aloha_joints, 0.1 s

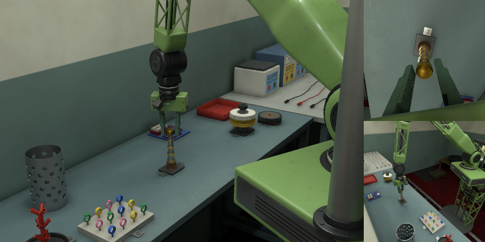R joints -6 49 120 -1 11 46, 743 71 927, 0 0 -100, 64 77 0, 36. Torso joints 816. Camera -451 685 1483, 82 -45 -35, -49 -87 -2
[-0.105, 0.859, 2.090, -0.010, 0.189, 0.804, 0.34, 0.816]

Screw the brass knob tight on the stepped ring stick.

[-0.104, 0.859, 2.090, -0.004, 0.188, 0.448, 0.34, 0.816]
